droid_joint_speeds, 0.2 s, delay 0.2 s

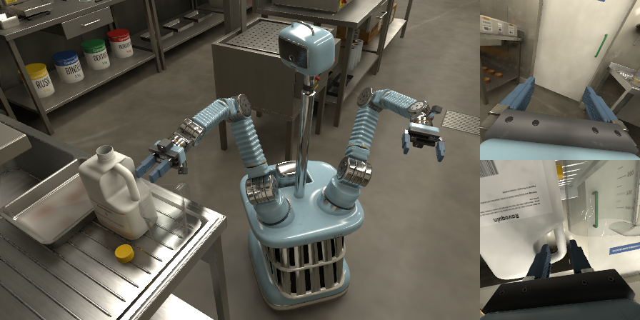R joints 17 -38 -14 106 -52 11 25, 292 -601 1062, 76 -65 -1, 65 76 0, 39. L joints -19 -52 -15 128 26 34 129, 320 265 979, 86 -51 -7, -50 -86 10, 94. Torso joints 253. Camera 1083 -486 1704, -77 15 -63, 22 97 -4

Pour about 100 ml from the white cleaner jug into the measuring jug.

[0.69, 0.30, 0.31, -0.09, 0.00, -0.26, 0.34, 0.59, 0.00, 0.00, 0.00, 0.00, 0.00, 0.00, 0.00, 0.00, 0.000]
